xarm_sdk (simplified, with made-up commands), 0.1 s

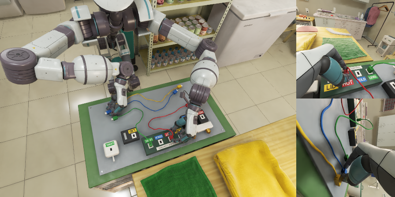R 623 -194 26, 7 -73 -68, 100 10 0, 8, tips 21 37 153, 23 78 154, 9 54 93. L 899 61 69, -3 -64 -77, -100 5 -1, 3, tips 22 -41 153, 24 -75 155, 9 -55 88. Base. Camera 1080 -190 840, -48 24 -85, 37 93 5
right.set_servo_cartesian([623.4, -194.2, 25.7, 180.0, 47.3, 95.7])
right.set_gripper_position(59)
right.move_thumb(21.1, 37.4, 153.0)
right.move_index(23.4, 77.8, 154.5)
right.move_middle(8.8, 54.2, 93.0)
left.set_servo_cartesian([899.5, 61.1, 69.4, -179.6, -39.8, -93.2])
left.set_gripper_position(23)
left.move_thumb(21.6, -41.2, 152.8)
left.move_index(23.9, -74.9, 154.6)
left.move_middle(8.9, -54.7, 87.7)
base.move(0.0, 0.0, 0.0)

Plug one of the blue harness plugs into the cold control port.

right.set_servo_cartesian([626.4, -194.9, 24.6, 180.2, 47.2, 95.9])
right.set_gripper_position(13)
right.move_thumb(22.1, 44.4, 152.0)
right.move_index(24.4, 72.8, 153.5)
right.move_middle(8.8, 54.2, 92.0)
left.set_servo_cartesian([899.6, 60.2, 64.2, -179.1, -39.3, -94.0])
left.set_gripper_position(0)
left.move_thumb(24.6, -68.2, 142.8)
left.move_index(28.9, -48.9, 143.6)
left.move_middle(8.9, -54.7, 83.7)
base.move(0.1, 0.0, 0.0)
